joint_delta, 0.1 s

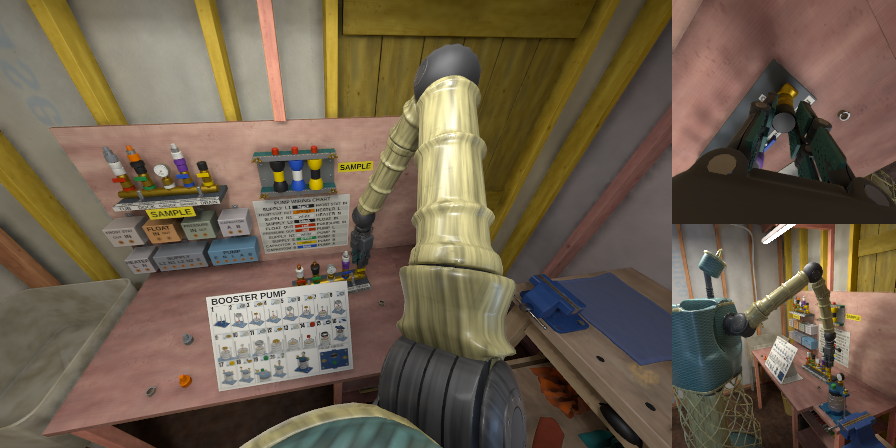R joints 149 44 -30 112 -42 -23 90, 483 -664 131, -1 0 -100, -98 18 1, 26. Torso joints 756. Base. Head -49 35. Camera 108 -68 821, 53 -62 -58, -76 -65 0

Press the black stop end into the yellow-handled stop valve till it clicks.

R502497498503501502500474 B500500500 E500500
